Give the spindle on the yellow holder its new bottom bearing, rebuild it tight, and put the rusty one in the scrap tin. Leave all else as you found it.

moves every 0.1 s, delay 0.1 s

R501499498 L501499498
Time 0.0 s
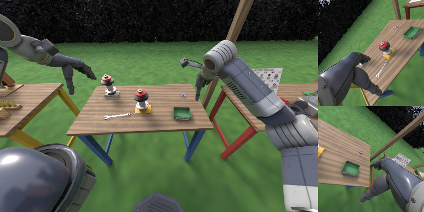C544 R550581361500600500530500595096t515488623i521606624m504606625r487607622l472604602e594566289 L420561349500600500470500404096t515512623i521394624m504394625r487393622l472396602e380561275 E517544

B503502503
B510506509
R500500500 B520513518
B530520527
B539525535
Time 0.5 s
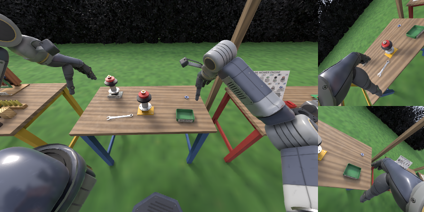C544 R549580362500600500530500595096t515488623i521606624m504606625r487607622l472604602e594566288 L420561349500600500470500404096t515512623i521394624m504394625r487393622l472396602e380561277 E517544

B545529541
B548532544
B550534546
B550534547
B548533545
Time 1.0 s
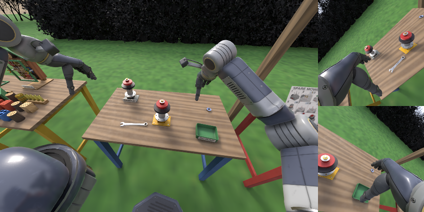C544 R549581361500600500530500595096t515488623i521606624m504606625r487607622l472604602e596566284 L420561349500600500470500404096t515512623i521394624m504394625r487393622l472396602e382561273 E517544

L500499498 B544530541
B539526536
B531520529
B522514520
B512507511
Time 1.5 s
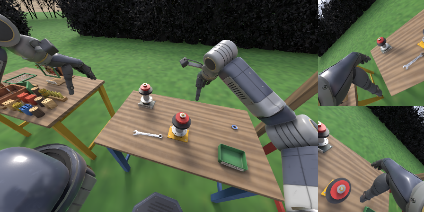C545 R550581360500600499530501595096t515488623i521606624m504606625r487607622l472604602e596565285 L420562348500600499470499405096t515512623i521394624m504394625r487393622l472396602e382561272 E517544

hold
hold
hold
hold
hold
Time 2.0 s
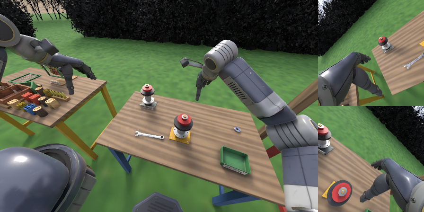C544 R550580361500600500530500595096t515488623i521606624m504606625r487607622l472604602e594566290 L420561349500600500470500404096t515512623i521394624m504394625r487393622l472396602e380561275 E517544

hold
hold
hold
R502499497
hold
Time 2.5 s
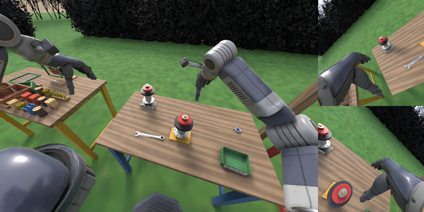C544 R550580361500600500530500595096t515488623i521606624m504606625r487607622l472604602e594566289 L420561349500600500470500404096t515512623i521394624m504394625r487393622l472396602e380561275 E517544

E493502
E473510
E449518
E434523
E442521
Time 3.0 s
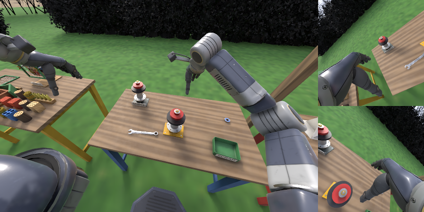C547 R532580367500600500517500598096t515488623i521606624m504606625r487607622l472604602e586565301 L405560338500600500483500401096t515512623i521394624m504394625r487393622l472396602e376560259 E510547

hold
hold
hold
hold
hold
hold
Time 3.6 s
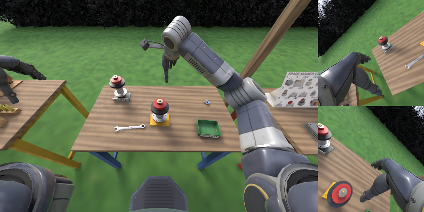C550 R510579371500600500501500600096t515488623i521606624m504606625r487607622l472604602e573564315 L389559322500600500499500400096t515512623i521394624m504394625r487393622l472396602e372559240 E500550

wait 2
Li498500500m500512501r500507501l500501501
Li496500500m500543488r500533498l502518507
Li495500500m501558464r502561474l505549500
Lm502543455r502554453l507562474
Li498500500m502519466r504530452l505543454
Lr502507473
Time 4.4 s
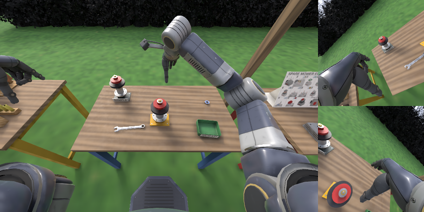C550 R510579371500600500501500600096t515488623i521606624m504606625r487607622l472604602e573564315 L389559322500600500499500400073t515512623i516395624m505452593r489453597l475446601e372559240 E500550

Lm500502493r500501492l501500480
Lm500501495r500500495
Rm500499500 Ll501500496
Ri498500500m500488501r500494501l500499500 Lr500499497l500500498
Ri496500500m500457488r500467498l502482507 Lr500500498
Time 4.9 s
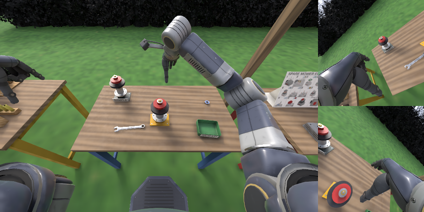C550 R510579371500600500501500600096t515488623i521606624m504606625r487607622l472604602e573564315 L389559322500600500499500400072t515512623i515394624m506456575r490460568l479461560e372559240 E500550

Ri495500500m502442464r502438474l505451500 Lr500500499
Rm502457455r502445453l507438474
Ri498500500m502481466r503470452l505457455
Rl503485459
Rm500498493l500499480
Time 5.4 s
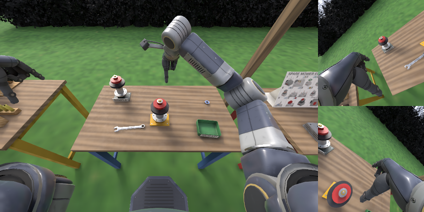C550 R510579371500600500501500600072t515488623i516604624m506545582r490540579l478539581e573564315 L389559322500600500499500400072t515512623i515394624m506457574r490460566l479461559e372559240 E500550

Rm500499495l501500494
R506501497500499500500t500501500i500499500r501500498 L506501500500502500500t500493502i500507502
R516507493500497500500l500501499 L516505504500506500500t500488501i500511501
R526513489500494500500r500500498 L528509508500511500500t500489501i500511501
R536518487500492500500r500500498 L538512511500515500500t500490499i500512495
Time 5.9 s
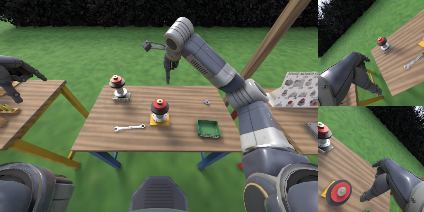C550 R513580370500600500499500600070t515489623i516604624m506543574r490539569l479539560e576566314 L392561323500600500495500400062t515506625i515401626m506457574r490460566l479461559e373560241 E500550

R541520485500491501500r500501498e540524477 L543514512500517500500t500491494i500512488e501509521
R542521484500491501500 L543515512500518500500t500489488i501513483e501508521
R541521483500490500500 L543515512501518500500t501489484i501510487e503509526
R541521484500490500500 L542515513501518500500t501490487i501510494e504509528
R541521485500491500500 L542515513500518500500t501488493i501510499e505507529
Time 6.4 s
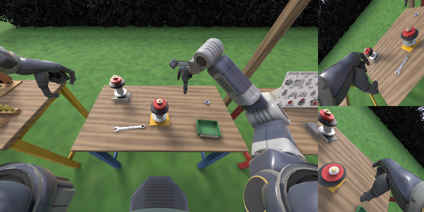C550 R533591362500600500482500598070t515489623i516604624m506543574r490540566l478539560e596579301 L413568330500600500464500407033t516488614i516422609m506457574r490460566l479461559e373564253 E500550

R540521485500492500500 L543516513500518500500t500490498i500505500e507508531
R534517486500493500500 L543516513500517500500t500496499i500504500e509507532
R524512490500494500500 L543515513500517499500i500502500e510507531
R514507494 L542515513501518499500t500501500e512507531
R506503497 L542516513501518500500t500497500
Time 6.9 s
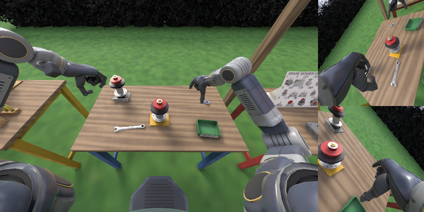C550 R551601355500600501468499595070t515489623i516604624m506543574r490540566l478539560e607590283 L436577337500600499435499424017t517477606i517432608m506457574r490460566l479461559e377568269 E500550

L542516513500518500500t500497500
L542515513500518500500t501497499i501504499m500500499r500500499
L542515512501517500500t501499500i500501500m500499500r500499500e521506531
R500499499500499500500 L542515512501517499500t500497499i500503499m500500499r500500499e523504530
L542515512501518499500t500499500i500498500m500500501r500500501e526503531
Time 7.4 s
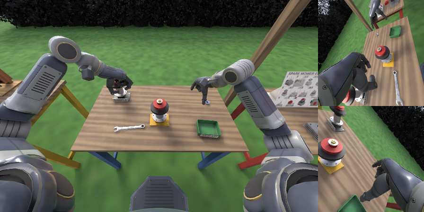C550 R553602355500600500467500595070t515489623i516604624m506543574r490540566l478539560e608591281 L460586345499600500414499450013t517474606i518435607m506457574r490460566l479461559e387571287 E500550

R500500499500500500500 L542515512500518500500
R500499499 L542515513500518500500t500501501
L542515513501518499500
L541515512501517499500e535501525
L540515511501517500500r500500499
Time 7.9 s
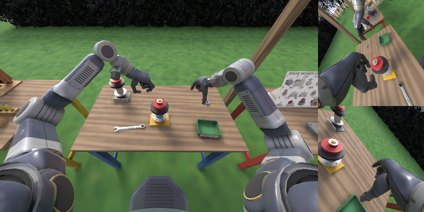C550 R553601355500600500467500594070t515489623i516604624m506543574r490540566l478539560e608591282 L483595352500600500402500482013t517473606i518433608m506457574r490460567l479461559e404573304 E500550

L536516511501516500500
L531517509500514500500
L522519506500509500500
L511522503501504499500
L503519500501501499500
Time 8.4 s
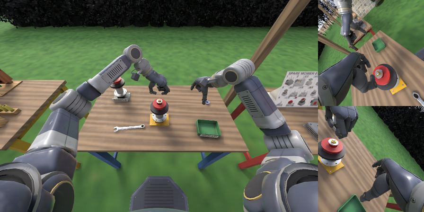C550 R553602355500600500467500594070t515489623i516604624m506543574r490540566l478539560e608591281 L501604358499600499400499509014t517473607i518433608m506457574r490460566l479461559e422574313 E500550

L499509499
L499501499
hold
R500500499
hold
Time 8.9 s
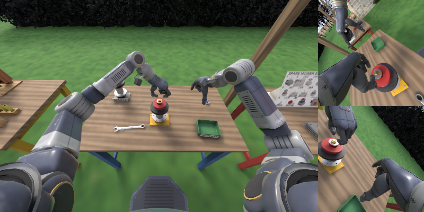C550 R553602355500600500467500594070t515489623i516604624m506543574r490540566l478539560e608591282 L502609359500600500401500510014t517473607i518433608m506457574r490460566l479461559e423577313 E500550

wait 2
L499499498
R499499498 L498499497
R499498498
R499498498
hold
